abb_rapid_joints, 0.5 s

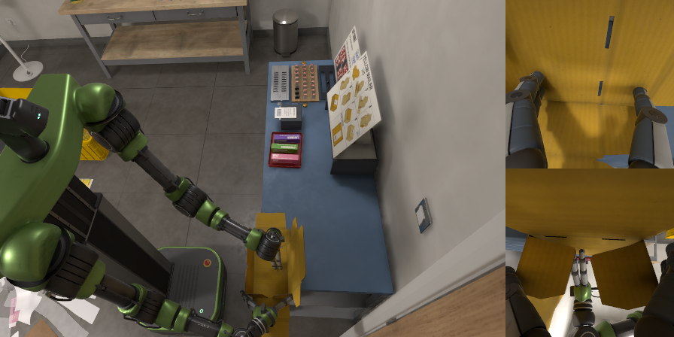R joints 16 5 74 -106 58 -29, 551 -144 830, 6 84 -54, -99 -1 -14, 126, tips 0 -108 122, 12 102 129, -12 102 129. L joints -28 27 61 -38 -100 -63, 589 32 817, 12 -1 -99, 2 100 -1, 126, tips 0 75 146, 12 -74 147, -12 -75 146. Torso joints 667. Base. Camera 620 -424 2155, -10 54 -83, 100 4 -9
T_ROB_R: MoveAbsJ [16.0,5.2,74.4,-105.9,58.0,-29.3], vmax, fine, tool0;
T_ROB_R: g_MoveTo 126.1;
T_ROB_R: Set_thumb [0.0,-107.7,122.3];
T_ROB_R: Set_index [11.5,101.5,129.1];
T_ROB_R: Set_middle [-11.5,102.0,128.8];
T_ROB_L: MoveAbsJ [-28.1,27.0,60.6,-38.1,-99.9,-62.9], vmax, fine, tool0;
T_ROB_L: g_MoveTo 126.1;
T_ROB_L: Set_thumb [0.0,75.4,145.7];
T_ROB_L: Set_index [11.5,-73.6,146.7];
T_ROB_L: Set_middle [-11.5,-74.6,146.1];
Set_torso [667.5];
Set_base [0.0,0.0,0.0];

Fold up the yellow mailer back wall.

T_ROB_R: MoveAbsJ [15.6,4.3,75.1,-105.6,56.9,-29.3], vmax, fine, tool0;
T_ROB_R: Set_thumb [0.0,-104.3,125.2];
T_ROB_R: Set_index [11.5,102.4,128.4];
T_ROB_R: Set_middle [-11.5,101.7,129.0];
T_ROB_L: MoveAbsJ [-28.8,27.7,57.5,-39.3,-99.5,-61.0], vmax, fine, tool0;
T_ROB_L: g_MoveTo 117.4;
T_ROB_L: Set_thumb [0.0,74.1,146.3];
T_ROB_L: Set_index [11.5,-67.5,148.7];
T_ROB_L: Set_middle [-11.5,-74.0,146.5];
Set_base [0.0,0.1,0.0];
